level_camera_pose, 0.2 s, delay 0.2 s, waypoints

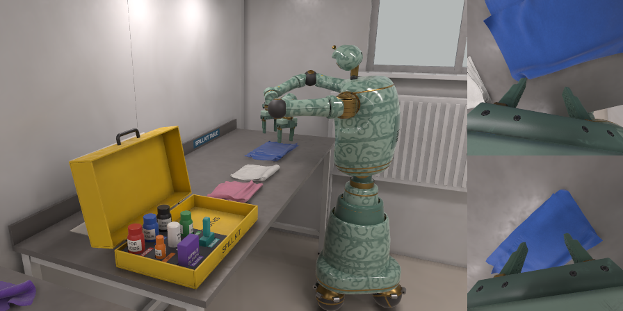R 211 565 2327, 0 100 -1, 83 1 55, 73. L 276 566 2116, -5 100 2, 82 3 57, 72. Base. Camera 667, 0 30 96, 100 1 0
R553641832500600499583501555073 L569642779495600502582503557072 B500500500

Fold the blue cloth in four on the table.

R545647825499600500567501574080 L571647788492600503566503575078 B500499500
